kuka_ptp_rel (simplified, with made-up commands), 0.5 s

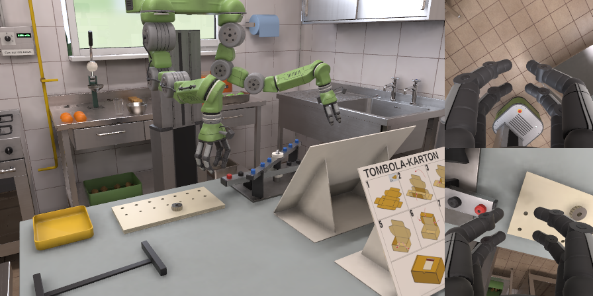R joints 12 -2 78 25 137 125 -153, 543 -293 128, 0 1 -100, 13 -99 -1, 39, tips 19 -27 147, 18 28 147, -18 27 147, -18 -28 147. L joints 38 -17 73 53 143 108 -117, 469 506 137, 24 23 -94, 71 -70 1, 18, tips 18 17 146, 18 -17 147, -18 -17 147, -18 17 147. Torso joints 847. Base. Camera 1433 -992 554, -73 61 -31, 64 77 -1

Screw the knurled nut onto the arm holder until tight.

R: PTP_REL {A1 11.28, A2 8.75, A3 -13.93, A4 -1.66, A5 5.95, A6 -10.73, A7 -0.18}
R: GRIP(38.8)
L: PTP_REL {A1 0.02, A2 -0.06, A3 0.04, A4 0.05, A5 0.01, A6 0.01, A7 -0.03}
